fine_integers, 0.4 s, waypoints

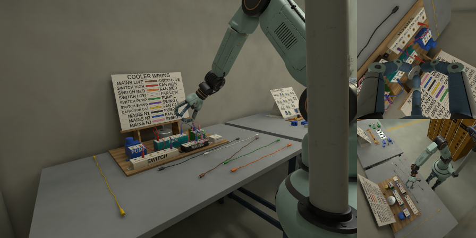R 578 73 1033, 54 46 -70, 72 18 67, 23, tips 0 -20 133, 16 10 133, -17 10 133. Base. Camera -175 567 1227, 82 -53 -22, -55 -83 -6
57761,7343,103320,15411,22524,11022,2267,0,-1968,13286,1642,963,13288,-1657,987,13287,0,0,0

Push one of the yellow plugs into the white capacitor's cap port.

51908,21793,99167,19188,25854,7090,2284,0,-1960,13302,1714,1001,13217,-1734,1038,13218,-5,-7,1
